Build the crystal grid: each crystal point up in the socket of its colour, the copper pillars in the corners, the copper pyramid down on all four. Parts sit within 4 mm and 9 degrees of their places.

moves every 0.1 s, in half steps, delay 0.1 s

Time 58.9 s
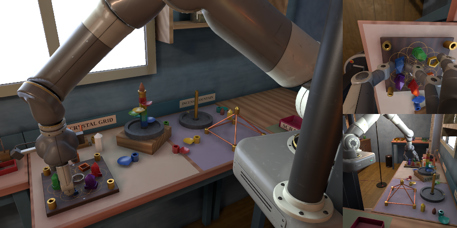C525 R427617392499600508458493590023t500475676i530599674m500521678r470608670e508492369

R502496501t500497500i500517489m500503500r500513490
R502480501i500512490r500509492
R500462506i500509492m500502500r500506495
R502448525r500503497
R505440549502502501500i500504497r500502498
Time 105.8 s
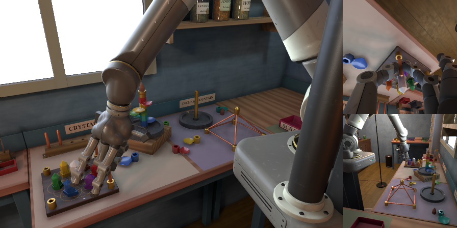C525 R456609399477597499457489410003t500487674i530596676m500513677r470600675e539470393

Rt500498500i500501500m500502500
Rt500497500m500503500
Rt500496500m500503500
hold
Rt500497500i500505497r500504497
R500496500t500496501i500515491m500502500r500514491
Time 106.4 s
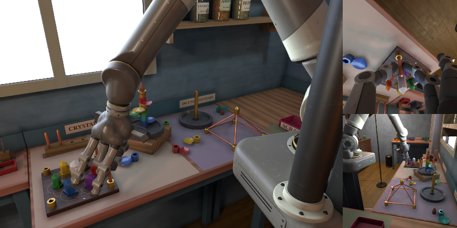C525 R456609399477597499457489410012t500483675i530596676m500518678r470600675e539470393

R500482500i500517490r500519487
R496466505t500497501i500518488r500516489
R482460519i500515489m500501500r500512491
R465466536502500501500t500498500i500511491r500508494e497502503
R445480553i500507494
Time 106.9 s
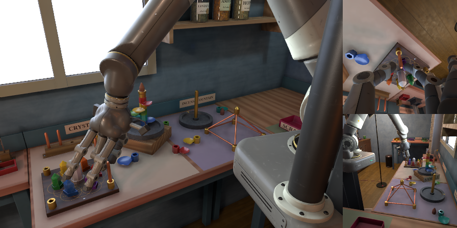C525 R454603400477597499457489410018t500479675i530617663m500520678r470619662e542468393

R429488565502500504500t500499500i500504497r500502498
R421492575
R423492576502500504500r500502498
R422492573503500505500
R422492573503500505500r500504496
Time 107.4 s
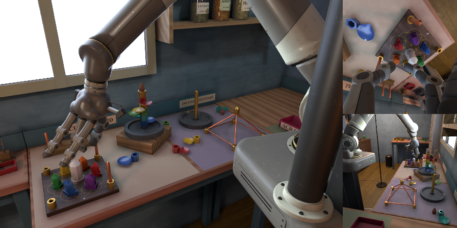C525 R435599418475597501457489410019t500478675i530625657m500520678r470622660e533476401

R422492573503500505500
R424492574502500507500
R422492573502500507500r500504496
R422492573503500505500
R426496568503500505500
